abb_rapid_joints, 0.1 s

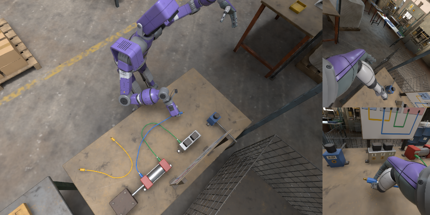R joints 30 30 -19 123 6 -83 82, 497 -196 84, 33 35 -88, 73 -68 0, 3, tips 16 34 124, 17 59 125, 7 45 63, -10 43 56. L joints 83 73 -8 103 89 -91 94, 466 351 514, 43 -78 -45, -73 -60 33, 96, tips 15 12 123, 21 -106 124, 4 -106 125, -13 -107 122. Torso joints 480. Base. Camera 613 -757 1404, -17 36 -92, 83 56 6
T_ROB_R: MoveAbsJ [29.6,30.4,-18.8,123.1,5.8,-83.2,81.7], vmax, fine, tool0;
T_ROB_R: g_MoveTo 3.3;
T_ROB_R: Set_thumb [16.0,33.6,124.0];
T_ROB_R: Set_index [16.6,59.1,125.1];
T_ROB_R: Set_middle [6.9,44.7,63.0];
T_ROB_R: Set_ring [-9.9,43.5,55.7];
T_ROB_L: MoveAbsJ [83.3,73.1,-8.5,103.0,88.7,-90.6,94.2], vmax, fine, tool0;
T_ROB_L: g_MoveTo 96.0;
T_ROB_L: Set_thumb [15.0,12.0,123.1];
T_ROB_L: Set_index [21.1,-105.6,124.2];
T_ROB_L: Set_middle [4.0,-106.2,125.3];
T_ROB_L: Set_ring [-12.6,-106.9,121.5];
Set_torso [480.1];
Set_base [0.0,0.0,0.0];

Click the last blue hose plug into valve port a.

T_ROB_R: MoveAbsJ [32.9,24.5,-20.6,119.3,-4.4,-90.5,87.8], vmax, fine, tool0;
T_ROB_R: g_MoveTo 0.0;
T_ROB_R: Set_thumb [19.0,50.6,118.0];
T_ROB_R: Set_index [18.6,43.8,119.3];
T_ROB_L: MoveAbsJ [83.2,73.1,-8.5,102.9,88.7,-90.6,94.1], vmax, fine, tool0;
Set_base [0.0,-0.2,0.0];
